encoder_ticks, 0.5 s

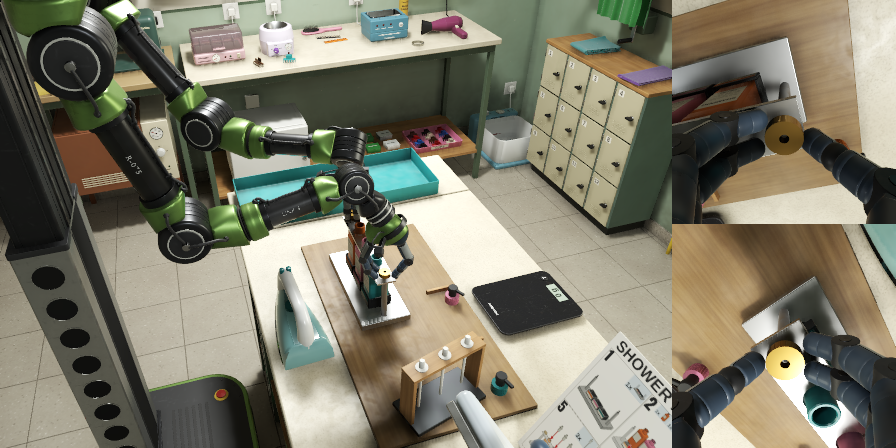R joints 1 9 94 -18 -68 -152, 584 -264 167, -1 0 -100, -89 46 1, 27, tips 0 -22 145, 12 22 146, -12 21 146. L joints -33 31 62 -39 -100 -81, 584 -26 167, 1 -1 -100, 33 94 -1, 24, tips 0 20 144, 12 -20 145, -12 -20 145. Torso joints 833. Base. Camera 236 -1160 1006, 21 78 -59, 96 -28 -3
2063,2155,3115,1845,1280,315,27,0,-22,145,12,22,146,-12,21,146,1671,2398,2755,1601,907,1130,24,0,20,144,12,-20,145,-12,-20,145,833,0,0,2048

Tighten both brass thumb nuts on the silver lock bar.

2082,2144,3129,1933,1316,175,27,0,-23,146,12,22,147,-12,21,147,1674,2425,2711,1618,848,1230,30,0,25,147,12,-23,147,-12,-22,147,833,0,0,2048
